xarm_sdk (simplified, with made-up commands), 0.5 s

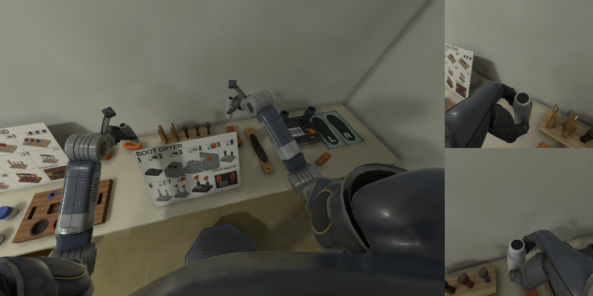R 630 -178 262, 32 48 -82, 83 -55 0, 28, tips 15 25 124, 23 68 125, 5 67 125, -10 43 56, -22 42 51. L 568 273 262, 43 -39 -82, -68 -74 -1, 28, tips 15 -24 124, 23 -68 125, 7 -67 125, -10 -43 56, -22 -42 51. Base. Camera 103 -16 744, 54 -13 -83, -23 -97 0
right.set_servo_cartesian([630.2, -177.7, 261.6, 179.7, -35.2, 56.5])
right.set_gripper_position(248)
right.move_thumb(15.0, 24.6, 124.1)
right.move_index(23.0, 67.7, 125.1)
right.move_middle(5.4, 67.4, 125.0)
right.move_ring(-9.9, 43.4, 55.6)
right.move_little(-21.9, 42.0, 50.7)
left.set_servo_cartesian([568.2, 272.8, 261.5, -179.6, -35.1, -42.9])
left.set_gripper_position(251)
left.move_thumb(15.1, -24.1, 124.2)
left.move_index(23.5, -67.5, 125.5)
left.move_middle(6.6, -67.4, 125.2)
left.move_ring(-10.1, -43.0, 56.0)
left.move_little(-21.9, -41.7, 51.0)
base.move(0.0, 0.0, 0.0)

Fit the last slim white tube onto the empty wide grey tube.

right.set_servo_cartesian([630.1, -175.9, 262.1, 179.7, -35.2, 56.5])
right.set_gripper_position(119)
right.move_thumb(18.1, 57.9, 111.6)
right.move_index(21.6, 50.1, 119.3)
right.move_middle(5.1, 50.9, 118.1)
right.move_ring(-10.0, 43.7, 55.4)
right.move_little(-21.5, 42.0, 50.7)
left.set_servo_cartesian([568.3, 274.6, 260.8, -179.6, -35.1, -42.9])
left.set_gripper_position(121)
left.move_thumb(18.2, -57.1, 112.2)
left.move_index(21.3, -50.2, 120.0)
left.move_middle(5.8, -52.2, 119.1)
left.move_ring(-10.4, -42.4, 56.2)
left.move_little(-21.3, -41.4, 51.0)
base.move(3.0, -20.1, 0.0)
